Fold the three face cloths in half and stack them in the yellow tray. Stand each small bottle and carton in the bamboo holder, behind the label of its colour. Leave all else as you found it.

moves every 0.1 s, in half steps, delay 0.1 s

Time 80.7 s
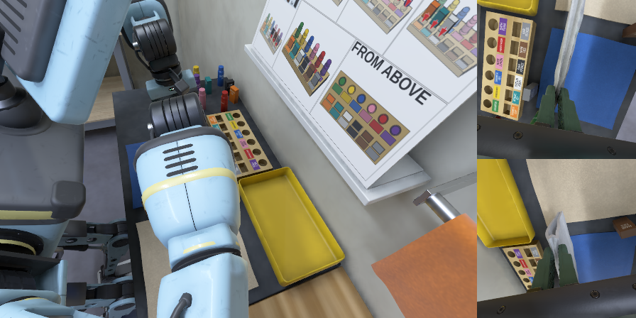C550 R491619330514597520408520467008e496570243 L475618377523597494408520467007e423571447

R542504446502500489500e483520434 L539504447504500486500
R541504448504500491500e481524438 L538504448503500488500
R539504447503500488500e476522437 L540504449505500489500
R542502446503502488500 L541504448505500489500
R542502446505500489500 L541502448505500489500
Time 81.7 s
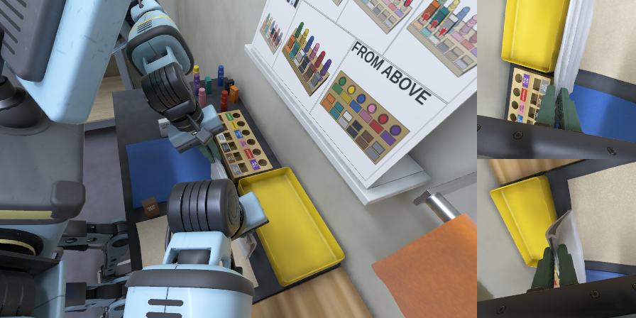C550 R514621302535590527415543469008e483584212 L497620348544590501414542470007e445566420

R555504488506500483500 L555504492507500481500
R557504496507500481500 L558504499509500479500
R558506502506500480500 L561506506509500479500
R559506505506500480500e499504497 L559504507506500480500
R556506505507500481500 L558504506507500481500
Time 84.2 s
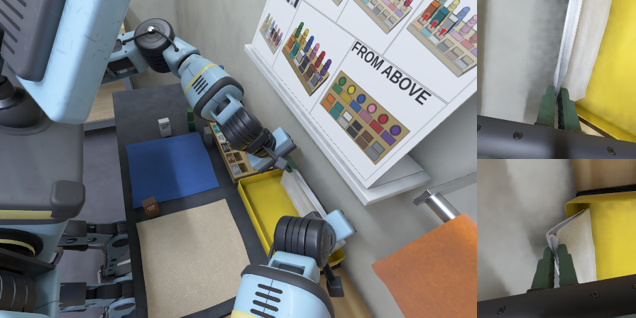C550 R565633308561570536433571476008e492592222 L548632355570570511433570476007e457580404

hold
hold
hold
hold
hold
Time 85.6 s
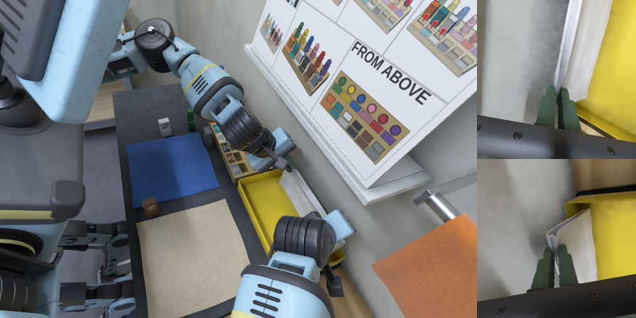C550 R565633308561570536433571476008e492592222 L548632355570570511433570476007e457580404

R509504504 L509504504
R511506505 L513506506501500498500
R511508505 L511508505
R508508503 L508508503499502497500
R502506501 L502508501
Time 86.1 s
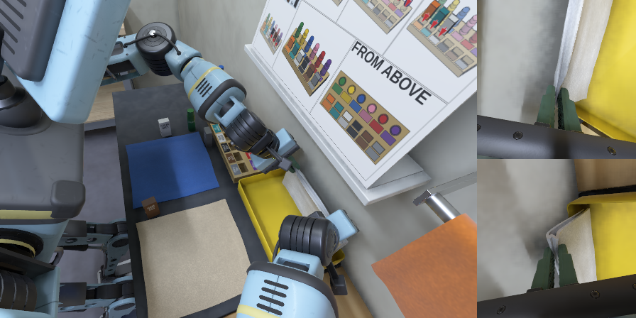C550 R568634309561570536433571476008e493593223 L551634356571570511433571477007e457582403

R494506498 L496508500
R491508496 L489506498
R489508495 L488508497
R486510496502500501500 L488508497
R486512496 L486512496501500503500
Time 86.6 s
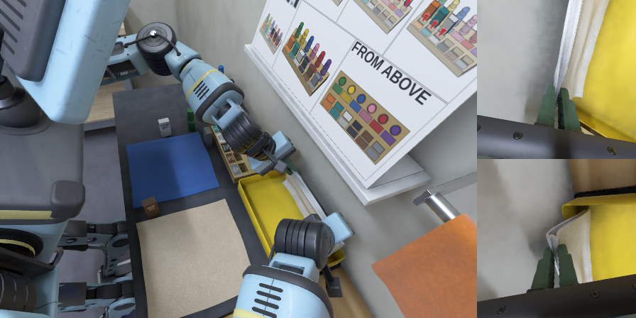C550 R565636309561570537433571476008e493594222 L549636355571569510434571477007e457583405

R487512494499500502500 L487512494
R485514493498500503500 L485514493498500503500
R484516495500500504500 L483516494498498503500
R484516495500500504500 L483516496500498504500
R484516495498500503500 L484516495500500504500
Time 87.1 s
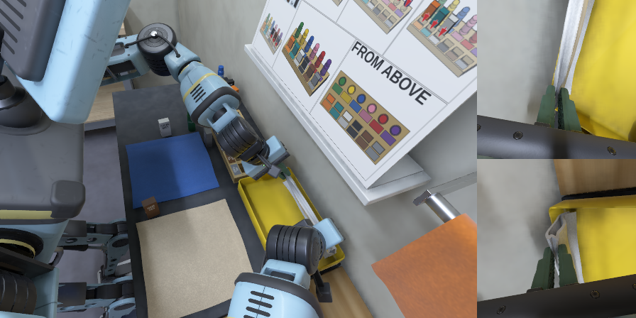C550 R561640307559572536431569476008e492595220 L545640354569572510432569476007e457583405

R485516493498500503500 L484516495
R485516493498500503500 L484516495498500503500
R484516495500500504500 L484516495
R484516495500500504500 L486516496500500504500
R484514495498500503500 L486514496500500504500
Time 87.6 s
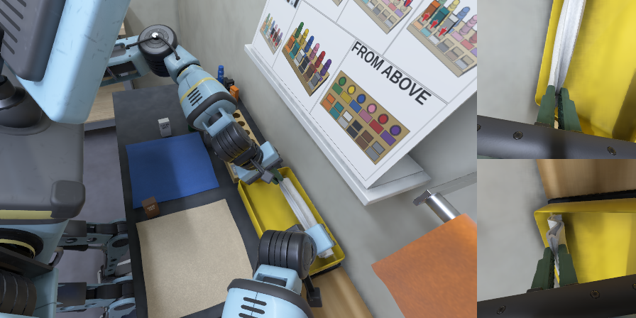C550 R557645306556574536429566475008e491597218 L541644352567574508429566475007e457585406

R489510495 L488510497
R494508498499500502500 L492508497499500502500
R498504499
L500500500
hold
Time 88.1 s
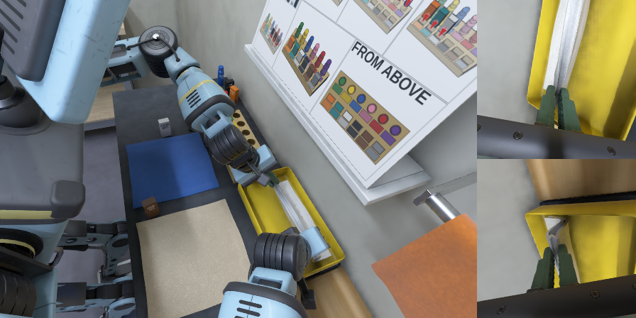C550 R555647305555576535428564474008e490597217 L539646351565576508428565475007e457585407

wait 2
R498500499
R497504498499500502500 L497502501499500502500
R495506497500500504500 L494506498500500504500
R494508498498502506500 L492508497500500504500
R492508497497502505500 L492508497498500506500
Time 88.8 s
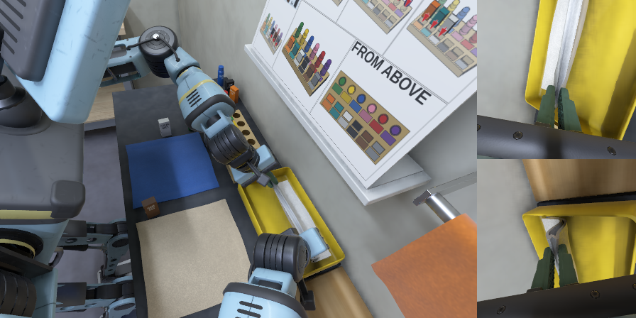C550 R554648304554577534427563474008e490597217 L538647351564577507427563474007e457586407

R491510496497500505500 L492508497498498506500
R491510496498500506500 L492508497498498506500
R493510496498500506500 L491508496498500506500
R492510497498500506500 L489508498497500505500
R492510497497500505500 L489510498497500505500
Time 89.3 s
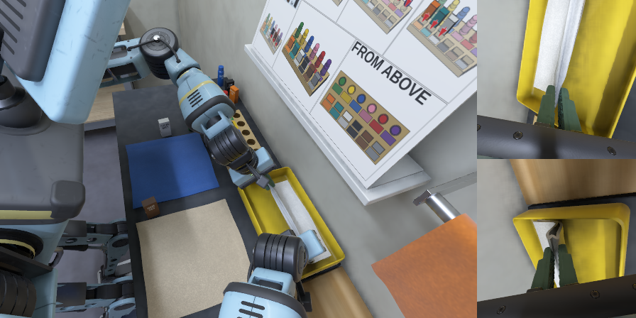C550 R552650304550580533423558473008e490598217 L535649350559580507424559473007e457586407

R491510496497500505500 L492508497498500506500
R491510496498500506500e500496500 L492508497498500506500
R493508496498500506500e500492500 L492508497498500506500e501500498
R492506497498500506500 L492508497498500506500e498494499
R492508497497500505500 L492506497498500506500e500500500
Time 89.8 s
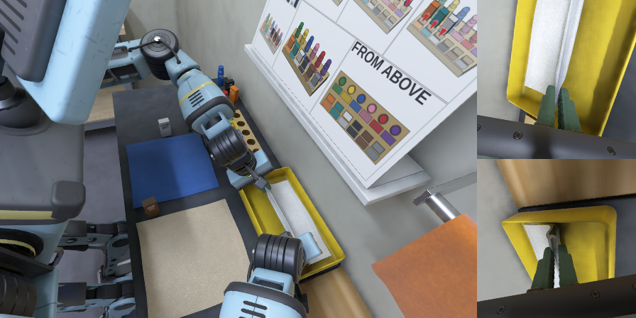C550 R550653303545583531420554472008e490597217 L533651350555583505421554472007e457587407

R492510497497500505500 L491508496497500508500e499504502
R492510497498500506500 L491508499497500508500
R491510496498500506500 L492508497498500506500
R492508495497500505500 L491506496498500506500
R491508496497500505500 L491508496498500506500
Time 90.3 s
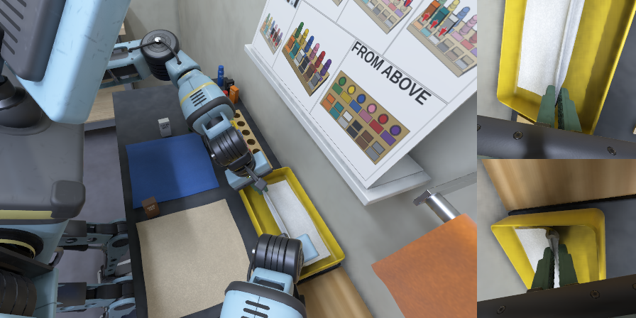C550 R547655302541586529418549471008e490597218 L531653349551586503418549471007e457588407

R492508497498500506500 L489508498498498506500
R491508496 L489508498498498506500
R491506496500500504500 L491506496497500505500
R491506496497500505500 L491506496497500505500
R491506496497500505500 L489506498498500506500
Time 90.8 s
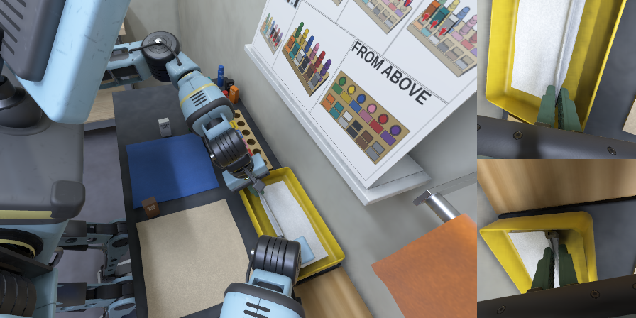C550 R544657301537589528416545470008e490597217 L528655348546589502416545470007e458589407

R492504497 L492506497
R495502497499500502500 L495502497
L496502500499500502500
L499500502
hold
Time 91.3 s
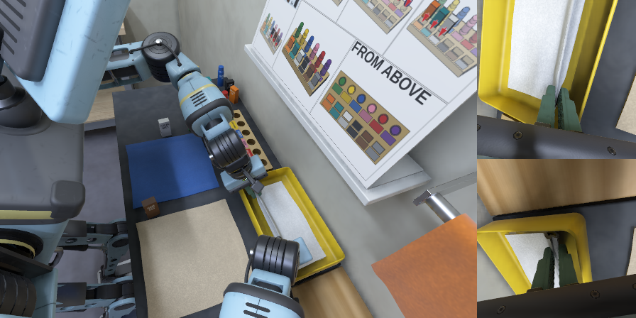C550 R543658301535590527415543470008e490597217 L527656347544590501415542469007e458589408

L500500500
R500500500499500502510 L500500500502500501512
hold
L500500500500500500500
R500500500
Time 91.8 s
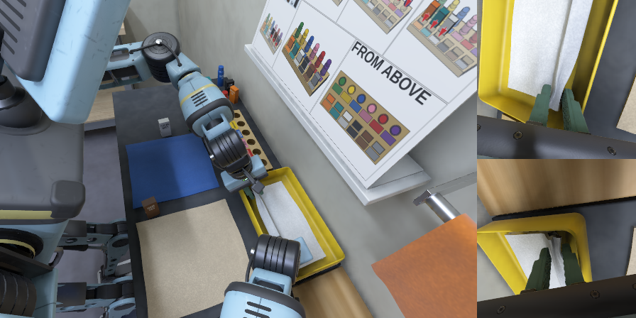C550 R543658301534590527414542469018e490597217 L527656347544590501415542469019e458589407

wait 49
R500498500 L498498499
R498494499 L497494501
R495490497 L494490501
R493486496 L493486500
R493482493 L491482499
R491478492 L488476500
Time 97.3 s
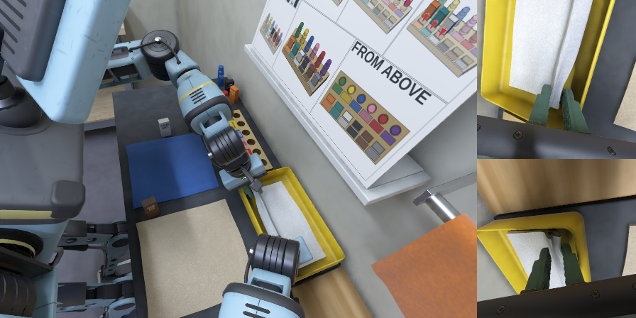C550 R542656300535590527415542469018e489597217 L526654347544590501415542469019e457588408

R489470491 L486470500
R486464489 L483464501
R483458486 L479458499
R483452486 L477452499
R486464489 L481464500
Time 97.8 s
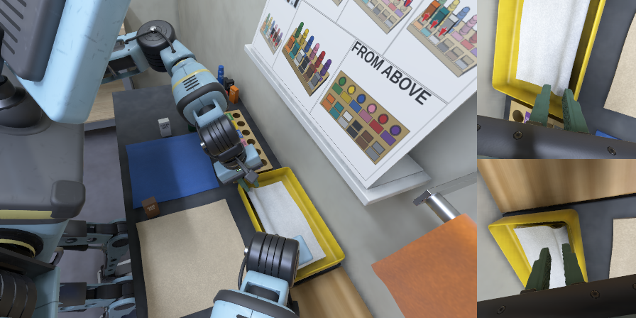C550 R539647297535590527415542470018e486595213 L521645347544590501415542469019e455583411

R493486496 L493486500
hold
hold
R498500499500500500511 L498500499500500500511
R492498497 L492498497499500502500
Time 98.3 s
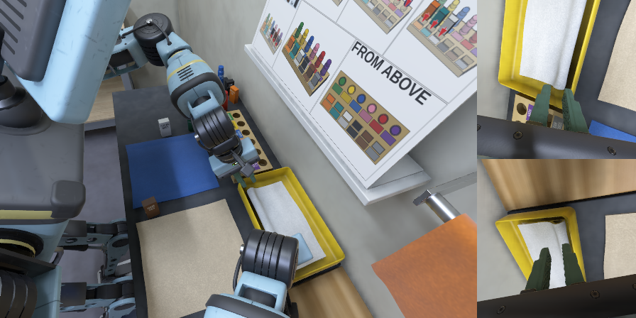C550 R537643296534590527414542470018e485593211 L519641347544590501415542469019e454580412

R484498495500500504516 L485496493498500503519
R470496490497502508500e491490492 L473494487497500508500
R457492486495500511511 L458494480497500512511
R445490481496500514500 L447492475495500516500
R439490480494500517508 L440490471494500517507e498488496
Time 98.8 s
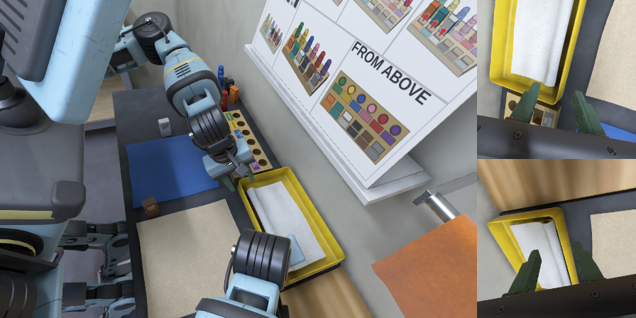C550 R531642294530592525412537469052e483592209 L513640344539592499412537469053e454579412

R436490480494500517500 L440492471494500517500e498488496
R435492482494500517500 L438492470494500517500
R438496482494500517500 L439496473494500517500
R441500481494500517500 L442502475495500516500
R444508480495500516500 L445510479495500516500
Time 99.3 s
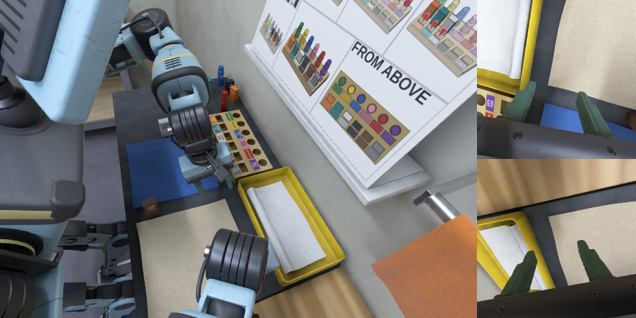C550 R513639289515597520408521468060e479592205 L496637336524597493408521467060e453577411

R448516481496500514500 L446516480495502516500
R448520481495500516500 L448518481495500516500
R450522482496500514500 L450520482496500514500
R455524485497500512500 L455524485497500512500
R464528486495500511500 L463528488496500509500
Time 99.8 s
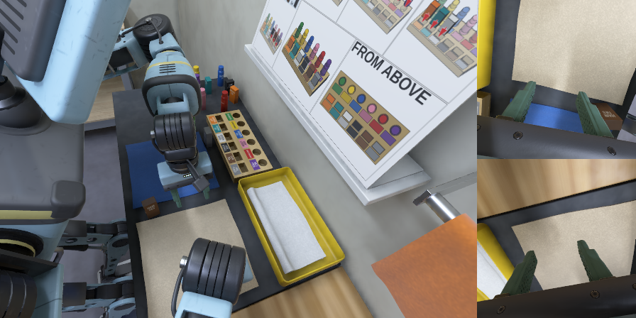C550 R498643283502599516406507467060e475594201 L482642331510599489406506467060e454580411

R477532492e495502497 L475532491497500508500e504512498
R486536496500500504500 L486536496
R494534498501500503500 L494534498
R498534499 L497532498
R502524501 L500524500
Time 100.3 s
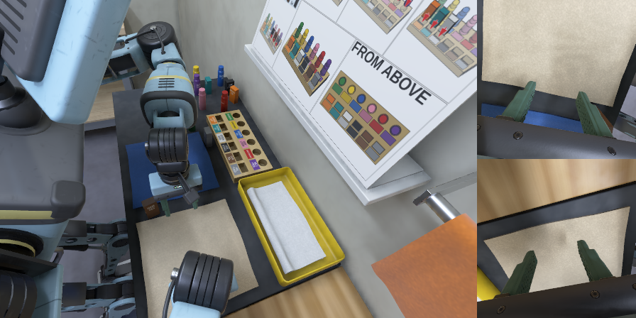C550 R492652281496599514406500467060e473596200 L475650329505599487406500467060e456585411

R500514500 L500514500499500502500
L500506500
hold
R500500500
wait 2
R500504500 L502502501
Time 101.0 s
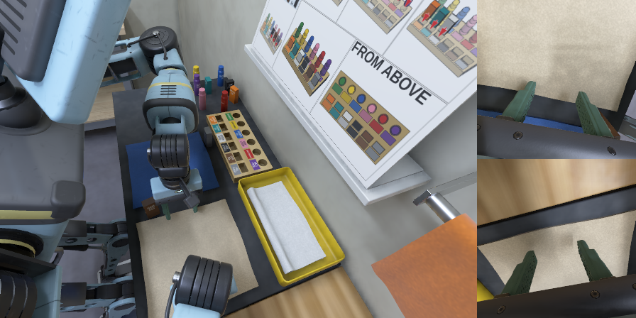C550 R492656281496599514406500467060e473597200 L475654329504599487406500467060e456587411

R502506501 L503506499
R503512499 L503514499
R503516499498498499500 L503520499
R503518499 L504522500501500498500
R502518501 L504520500
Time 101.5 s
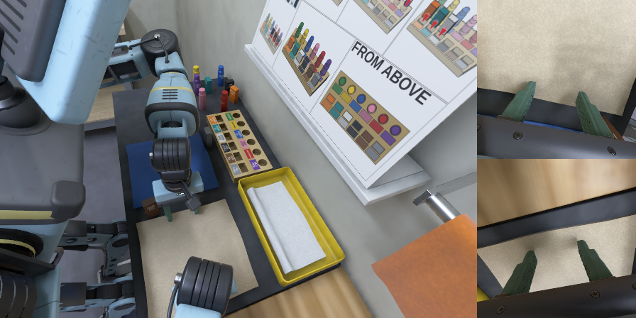C550 R493659281496599513406501466060e474598200 L476658329504599487406500467060e457589410

R502514501 L503514499
R502508501 L500510500
L500504500
R500502500499500502500
hold
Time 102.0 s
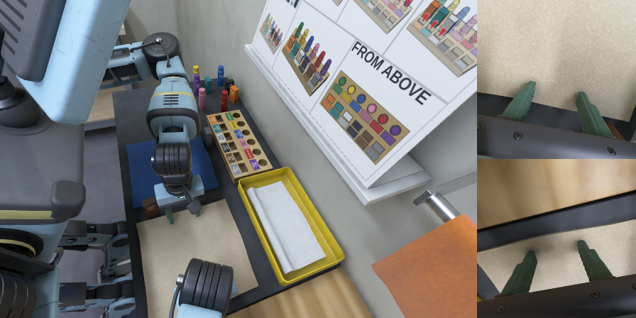C550 R493661281496599513406500466060e474599200 L477660329505599487406500467060e457590410

hold
hold
R500502500 L500502500
R500504500 L500506500
R500504500 L500506500
R499504502 L501506498
